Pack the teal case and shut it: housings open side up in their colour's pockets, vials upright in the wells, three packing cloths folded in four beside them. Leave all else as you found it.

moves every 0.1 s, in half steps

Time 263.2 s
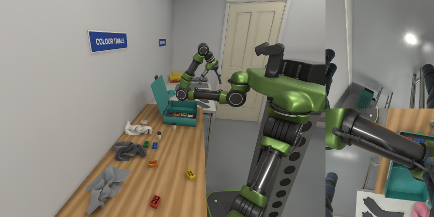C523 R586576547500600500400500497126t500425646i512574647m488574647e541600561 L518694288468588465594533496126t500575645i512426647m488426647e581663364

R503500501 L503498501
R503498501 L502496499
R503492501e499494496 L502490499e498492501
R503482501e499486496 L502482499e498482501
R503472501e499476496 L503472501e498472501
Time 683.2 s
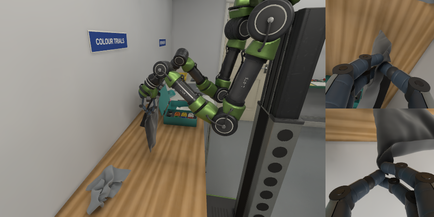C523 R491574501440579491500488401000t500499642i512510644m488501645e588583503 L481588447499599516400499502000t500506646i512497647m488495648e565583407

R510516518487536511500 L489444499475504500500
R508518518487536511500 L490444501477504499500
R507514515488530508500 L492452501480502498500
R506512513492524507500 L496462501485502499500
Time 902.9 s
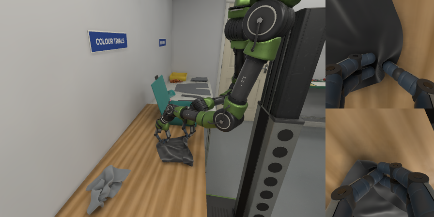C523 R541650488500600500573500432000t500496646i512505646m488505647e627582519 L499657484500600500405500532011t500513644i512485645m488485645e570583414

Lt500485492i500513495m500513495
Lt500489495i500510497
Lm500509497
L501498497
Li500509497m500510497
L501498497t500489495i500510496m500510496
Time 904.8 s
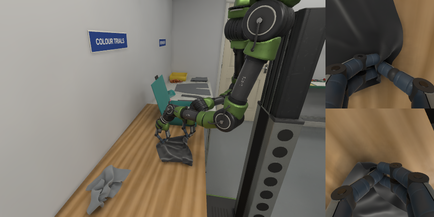C523 R540650488500600500573500432000t500496646i512505646m488505647e627582519 L499657484500600501405500532000t500505641i512492644m488492644e571583414

L500470494498496501500
L499462492497494499500i500511496
L499456492
L499456492499494498500
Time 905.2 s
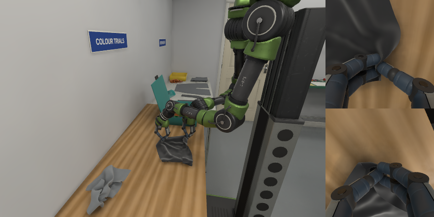C523 R540650488500600500573500432000t500496646i512505646m488505647e627582519 L498651483500600500404500530000t500505641i512493644m488492644e571583413

L502462493500494500500t500488494
L500470494
L501482496
hold
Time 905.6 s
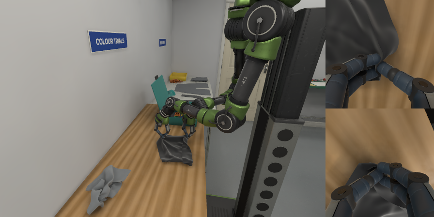C523 R540650488500600500573500432000t500496646i512505646m488505647e627582519 L498646482500600500404500527000t500505641i512493644m488492644e572584412

hold
hold
R499486498500496500500 L501488496500496500500
R497472499500492500500 L499476490500492500500
R494452500501486502500 L496460482500486500500
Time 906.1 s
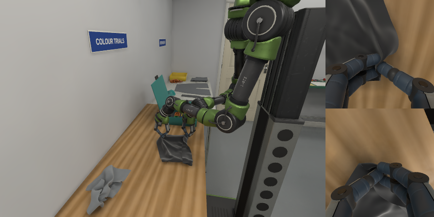C523 R540648488500600500575500434000t500496646i512505646m488505647e627582519 L498644482500600500403500525000t500505641i512493644m488492644e572584412

R492438501501482502500 L495450477500482500500
R488430502500480500500 L491442473500480500500
R486430502500480500500 L491442473500478500500
R484432503500480500500 L491442471498478501500
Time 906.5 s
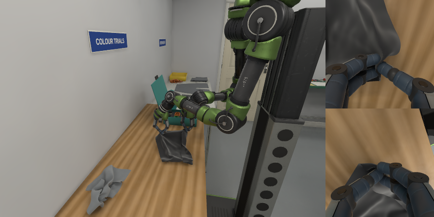C523 R538638488500600500581500441000t500496646i512505646m488505647e629582518 L497637478500600500401500516000t500505641i512493644m488492644e572584411

R482434504500478500500 L491444473498478501500
R480436504500480500500 L491444473500478500500
R480440502500482500500 L491446473500478500500
R478444503501484502500 L491446471500476500500
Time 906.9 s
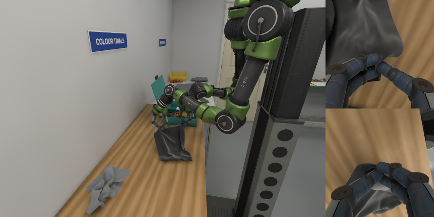C523 R535626489500600500588500452000t500497646i512504646m488505647e628582516 L495626473500600500400500501000t500505641i512493644m488492644e572584411

R474446504501486502500 L488448470498474501500
R471448507500488500500 L488450470500474500500
R468450506500490500500 L488452470500474500500
R466454507500490500500 L488454470499474498500
